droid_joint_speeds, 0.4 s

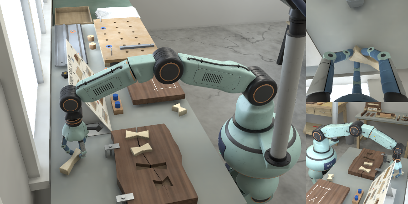R joints -16 59 47 -3 67 -55, 635 193 33, 0 0 -100, 31 95 0, 24, tips 0 -18 146, 18 10 146, -19 11 146. Torso joints 269. Base. Camera 297 1058 916, 5 -81 -58, -100 -9 3

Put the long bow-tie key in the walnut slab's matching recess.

[-0.04, -0.42, 0.38, -0.01, 0.05, 0.31, 0.94, 0.000, 0.000, 0.000, 0.000, 0.000, 0.000, 0.000, 0.000, 0.000, 0.000, 0.000, 0.000, 0.000]
